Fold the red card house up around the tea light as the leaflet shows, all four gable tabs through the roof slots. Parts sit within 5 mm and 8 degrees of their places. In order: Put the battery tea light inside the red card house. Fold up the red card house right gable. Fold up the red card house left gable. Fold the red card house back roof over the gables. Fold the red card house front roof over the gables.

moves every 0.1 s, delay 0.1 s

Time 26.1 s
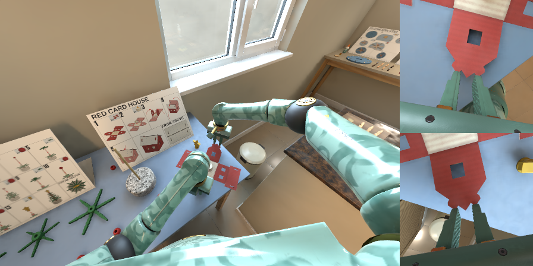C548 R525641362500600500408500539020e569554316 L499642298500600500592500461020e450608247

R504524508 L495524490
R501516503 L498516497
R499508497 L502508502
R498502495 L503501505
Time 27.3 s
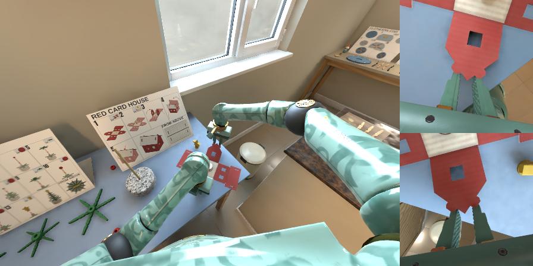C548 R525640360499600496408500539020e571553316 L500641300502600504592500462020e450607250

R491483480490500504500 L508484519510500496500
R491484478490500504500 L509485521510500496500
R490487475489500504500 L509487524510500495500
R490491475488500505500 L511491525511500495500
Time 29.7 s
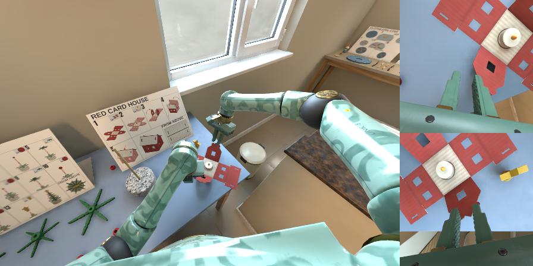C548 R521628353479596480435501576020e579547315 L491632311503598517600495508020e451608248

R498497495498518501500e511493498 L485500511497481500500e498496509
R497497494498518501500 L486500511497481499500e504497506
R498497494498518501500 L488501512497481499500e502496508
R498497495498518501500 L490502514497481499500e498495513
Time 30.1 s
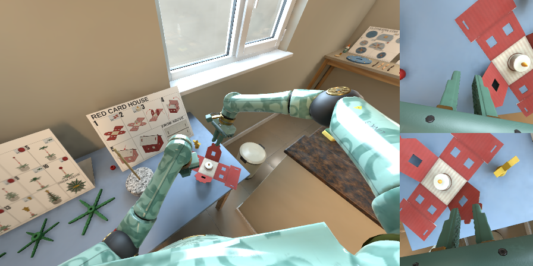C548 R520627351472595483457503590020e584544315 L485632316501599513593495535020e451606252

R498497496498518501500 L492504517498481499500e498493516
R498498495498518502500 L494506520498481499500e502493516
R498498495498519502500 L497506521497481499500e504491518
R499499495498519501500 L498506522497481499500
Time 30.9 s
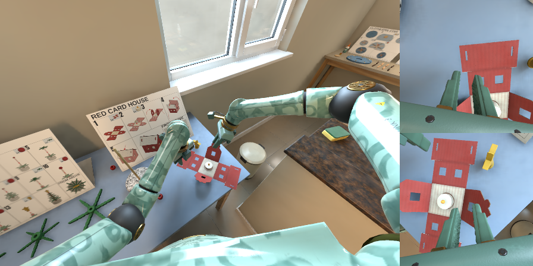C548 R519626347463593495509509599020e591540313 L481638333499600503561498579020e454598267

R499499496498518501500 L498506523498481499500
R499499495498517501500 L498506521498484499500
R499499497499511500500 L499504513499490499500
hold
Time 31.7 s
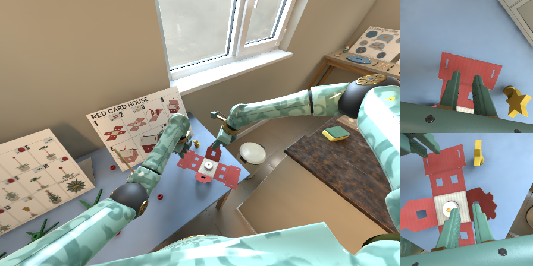C548 R518625346462592503534511593021e592537312 L480641342500600500538500592020e455591275

R500499499500500500540 L500500499500500500500
R500499500500500500540e498497501
R500499500500500500539
hold
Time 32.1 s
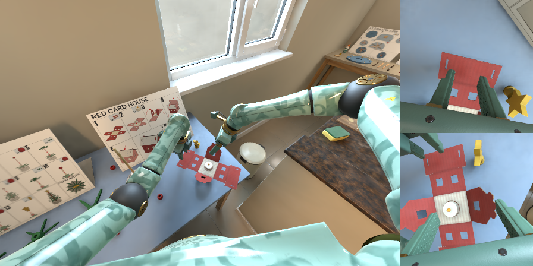C548 R518625346462592503534511593110e591536313 L480641342500600500538500592036e455591275

R500501499 L500501500
R500506501500500501500 L500508502
R500511503 L500517504501501500500
R501515503 L501520504
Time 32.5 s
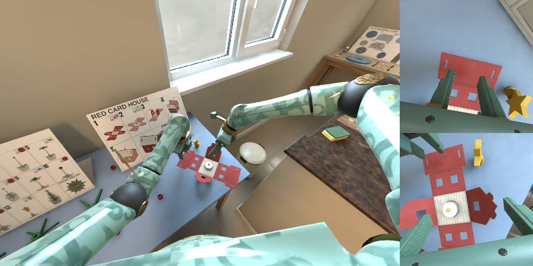C548 R518627346461592503534512593110e591538313 L480643343500600500538500592036e454591276

R500517501 L501519503
R500515500501500500500 L501515502
R499511497 L500512500
R497501490499499501500 L500507500
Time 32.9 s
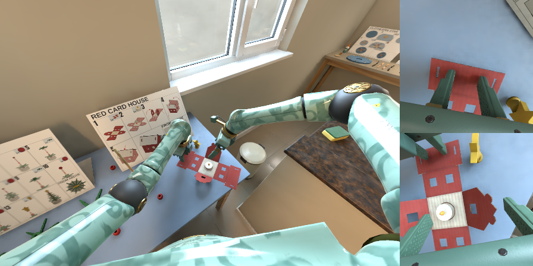C548 R518633347461592503534511593110e590542313 L481651344500600500539500592036e454589277

R493492482498499501500
R491486477496498501500
R490486473495498502500e502488500
R489489472496498502500
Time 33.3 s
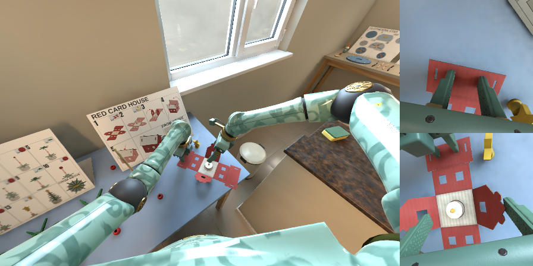C548 R515630339459591499532515593110e591539313 L481651345500600501539500592036e454589278

R489493472497499501500
R489499473e498501501
R488503473e500507500
R486512467498499501500
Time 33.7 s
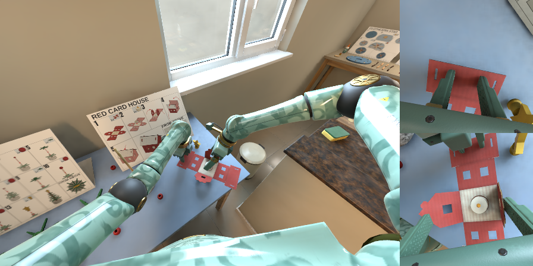C548 R511628328458591495531519593110e591538313 L481651345500600501539500592036e454589278

R485518463
R489517474503501498500e491516502
R494512490509504496500e496517499
R497509500513506495500e497518498
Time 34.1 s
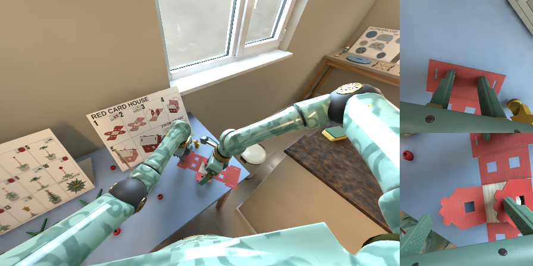C548 R506634316460591498532516593110e588545314 L481651345500600501539500592036e454589277

R498507503513506495500
R502500510508504497500
R506493518503501499500
R510491523
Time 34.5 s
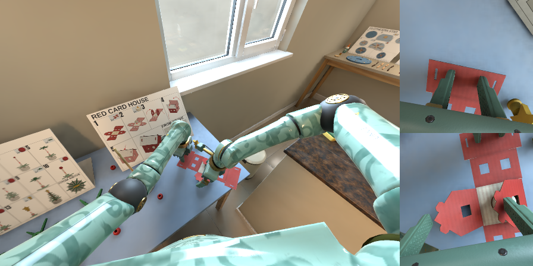C548 R506636319465592514539500592110e587547313 L481651345500600501539500592036e454589278

R511494526500500501500
R513504527502500505500
R514514526504500509500
R509521517505500510500
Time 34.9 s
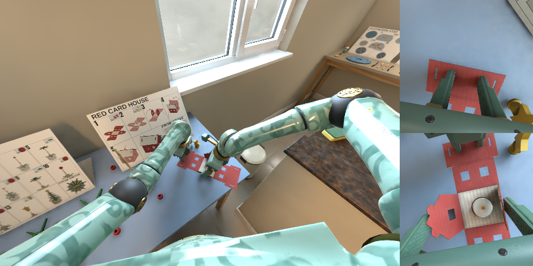C548 R511635329461591516538501592110e593547311 L481651345500600501539499592036e454589277

R502523508504501509500
R497524501503501507500
R497522500503500506500
R498518500502500505500
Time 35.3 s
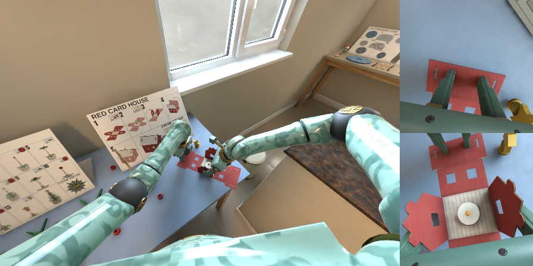C548 R511645332451585520539500592110e595557307 L481651345500600501539500592036e454589278

R499513501502500504500
hold
R500502500
hold
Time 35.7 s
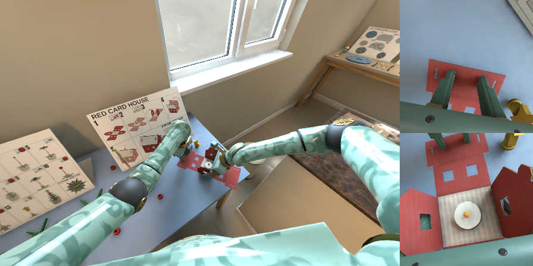C548 R511649333447582522538500592110e596561305 L481651345500600501539500592036e454589278

hold
hold
R500500500500500500497 L495497501
R500500501500500500496 L489492503
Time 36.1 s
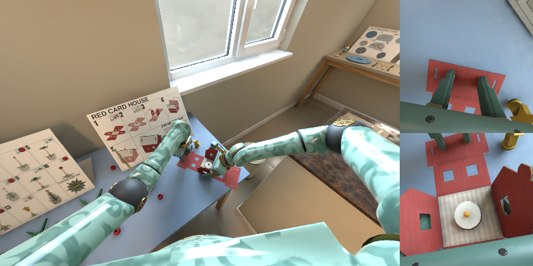C548 R511649332447582522538500592109e596561305 L481651345500600501539500592036e454589277

L484491506
R500500500500500500497 L482496507
R500500499 L486502506
R500500499500500500497 L492506503
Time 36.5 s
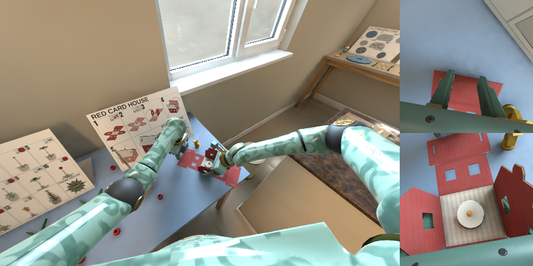C548 R511649333447582522538500592103e596561305 L474649347500600501539500592036e451589279

L496508501
R500500500500500500497 L499508500
hold
R500500500500500500497
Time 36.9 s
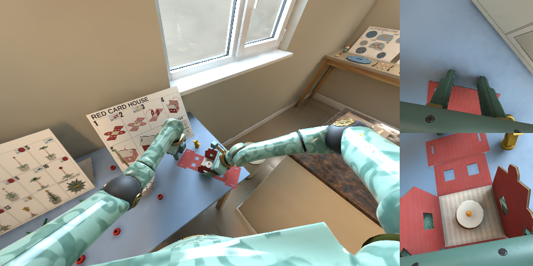C548 R511649333447582522538500592097e596561305 L473652348500600501539500592036e450588279

hold
R500499500500500500497 L500503499
hold
R500500500
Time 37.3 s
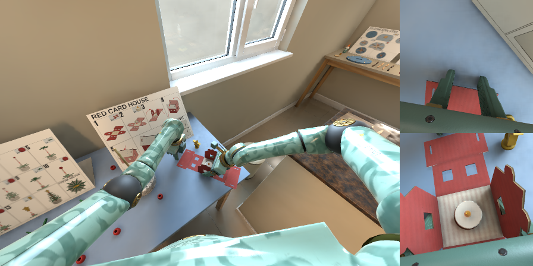C548 R511649333447582522538500592091e596561305 L473652348500600500539500592036e450588279

hold
hold
hold
R500499500500500500504
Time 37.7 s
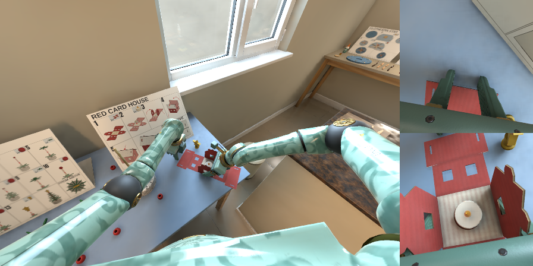C548 R511649333447582522538500592092e596561305 L473652348500600500539500592036e450588279

hold
hold
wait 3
R500500500500499500497
R500500500500499500496
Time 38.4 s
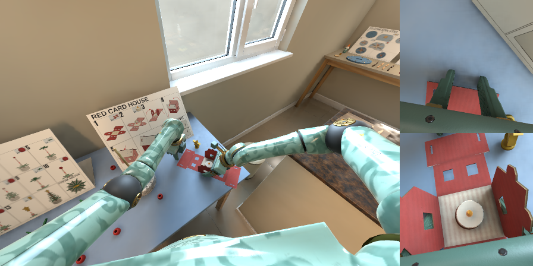C548 R511649333447582522538500592094e596561305 L473652348500600500539500592036e450588279

hold
hold
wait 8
R500500500500500500505
hold
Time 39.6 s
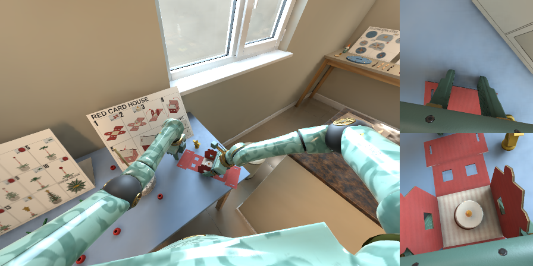C548 R511649333447582522538500593097e596561305 L473652348500600500539500592036e450588279

hold
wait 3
R500500500500500500497
R500500500500500500496
hold
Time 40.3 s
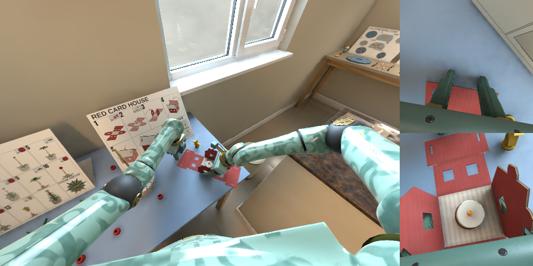C548 R511649333447582522538500593093e596561305 L473652348500600500539500592036e450588279

hold
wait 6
R500501500 L504502497500498500500
R500503500 L507501495
L507501494500498499500
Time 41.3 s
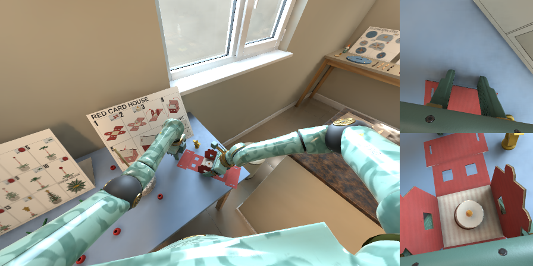C548 R511650333447582522538499593093e596561305 L474652347500600500538500593036e451588279

L505501496
L502501498500500500500
hold
L502498499
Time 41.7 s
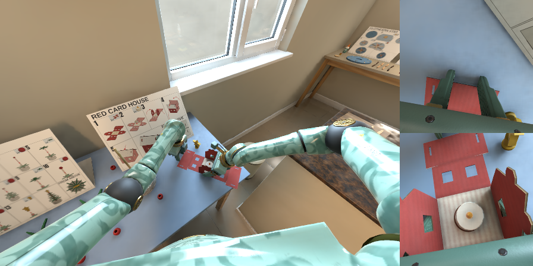C548 R511650333447582522538499593093e596561305 L475652346500600501537499593036e451589278

L502494499e497501500
L503490499
L503488498
L505488498
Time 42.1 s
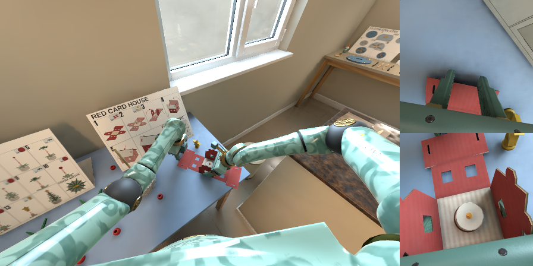C548 R511649332446581522537499593093e596561305 L475648346500600501537499593036e451590277

L504490498
L499500501
L493510503
L492514503
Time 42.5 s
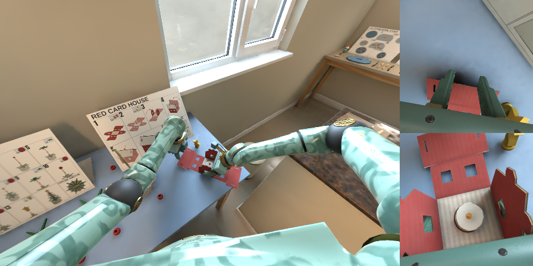C548 R511649333446581522538499593093e596561305 L474648346500600500537500593036e450589278

L496512502
L503508499
L507502497
L506494497
